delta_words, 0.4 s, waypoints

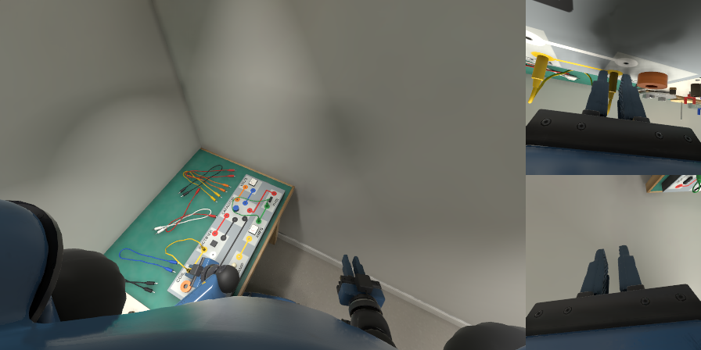R 253 645 144, 14 49 86, -99 0 16, 18. L -263 843 155, -70 68 22, -29 0 -96, 18. Base. Camera 900, 0 82 57, 100 0 0

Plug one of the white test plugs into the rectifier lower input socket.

R right 0 L right 23 up 41 near 6 tipnear 6 cw 7 tipright 2 B500500500
